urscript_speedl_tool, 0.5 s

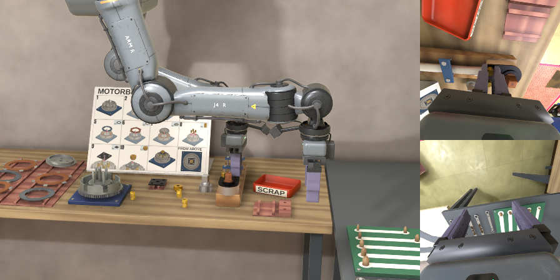R 236 558 1451, 0 100 0, 11 0 99, 94. L 81 685 1928, 0 100 -1, -20 -1 -98, 14. Base. Camera 775, 0 29 96, 100 0 0

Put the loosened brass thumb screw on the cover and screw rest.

speedl(in_tool([0.000, 0.000, 0.000, 0.00, 0.00, 0.00]), a=5) # right
rq_move(0) # right
speedl(in_tool([-0.002, 0.000, -0.005, 0.01, 0.00, -0.52]), a=5) # left
rq_move(255) # left
set_base([0.000, 0.000, 0.000])
